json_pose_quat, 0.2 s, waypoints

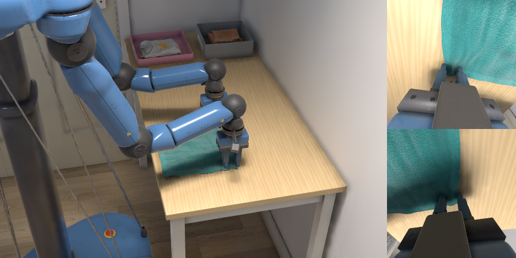R 517 -109 16, 0 0 -100, 100 1 0, 29. L 511 113 15, 1 0 -100, -100 -1 -1, 26. Base. Camera 149 -1323 1093, 16 79 -60, 98 -20 0
{"right": {"position": [0.517, -0.109, 0.016], "rotation": [0.002, 0.703, 0.712, 0.001], "gripper": 0.029}, "left": {"position": [0.511, 0.113, 0.015], "rotation": [0.001, -0.712, 0.702, -0.003], "gripper": 0.026}, "base": [0.000, 0.000, 0.000]}

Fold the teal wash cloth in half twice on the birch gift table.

{"right": {"position": [0.517, -0.109, 0.012], "rotation": [0.002, 0.702, 0.712, 0.000], "gripper": 0.026}, "left": {"position": [0.512, 0.114, 0.012], "rotation": [-0.002, -0.711, 0.703, 0.001], "gripper": 0.023}}
